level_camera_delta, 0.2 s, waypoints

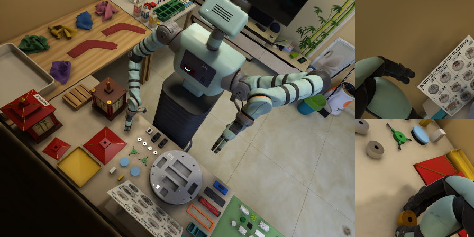R -45 1306 651, 1 100 0, -34 0 -94, 20, tips 13 21 105, 20 53 106, 6 54 106. L 321 680 323, -1 100 0, 60 1 80, 81, tips 13 10 103, 18 -89 104, 3 -90 105. Base. Camera 1320, 19 85 50, 98 -22 0

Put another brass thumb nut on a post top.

R500500500500500500484t500501499i499498499m500499499 L500500500500500500500 B500500500
